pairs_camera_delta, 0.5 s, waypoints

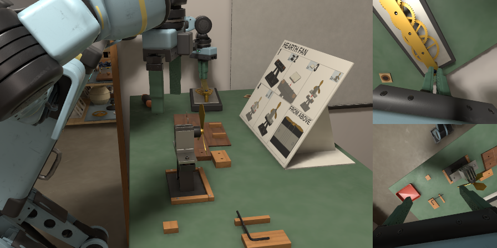R -34 -50 679, 1 94 35, 21 -34 92, 110. L 70 -202 1579, 3 94 34, -73 -21 65, 8. Base. Camera 440, -2 -94 -34

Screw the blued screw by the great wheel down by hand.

R: position x=+0 y=+0 z=+0 | L: position x=+0 y=+0 z=+0 rotation rx=+1.6 ry=+56.5 rz=+20.6 grip=-8 | base forward=+0 left=+0 turn_left=+0.0
